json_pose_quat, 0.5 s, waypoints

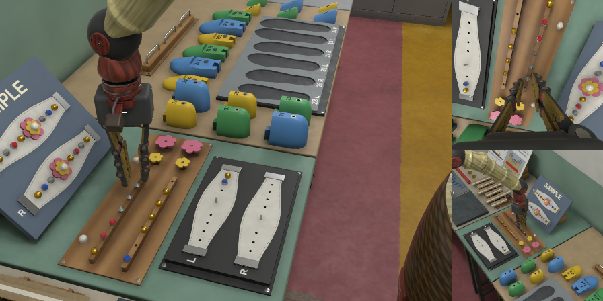R 695 -114 56, 0 1 -100, 96 26 1, 21. Camera 362 523 651, 19 -77 -62, -97 -23 0
{"arm": {"position": [0.695, -0.114, 0.056], "rotation": [0.000, -0.607, -0.795, -0.004], "gripper": 0.021}}

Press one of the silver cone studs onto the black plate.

{"arm": {"position": [0.694, -0.115, 0.037]}}
